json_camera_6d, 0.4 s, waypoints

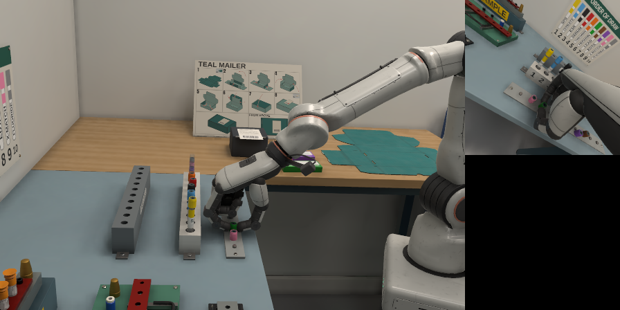R -1 173 1044, -13 93 33, -99 -10 -11, 3, tips 24 48 154, 26 82 156, 9 62 103, -14 57 92, -30 56 83. Camera 514, 6 -94 -33
{"arm": {"position": [-0.001, 0.173, 1.044], "rotation": [0.069, 0.342, -0.937, -0.989, -0.103, -0.110], "gripper": 0.003, "thumb": [0.024, 0.048, 0.154], "index": [0.026, 0.082, 0.156], "middle": [0.009, 0.062, 0.103], "ring": [-0.014, 0.057, 0.092], "little": [-0.030, 0.056, 0.083]}}

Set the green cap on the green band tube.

{"arm": {"position": [0.000, 0.120, 1.027], "rotation": [0.069, 0.342, -0.937, -0.988, -0.103, -0.110], "gripper": 0.000, "thumb": [0.026, 0.055, 0.152], "index": [0.027, 0.076, 0.153], "middle": [0.009, 0.062, 0.097], "ring": [-0.014, 0.057, 0.085], "little": [-0.029, 0.057, 0.078]}}
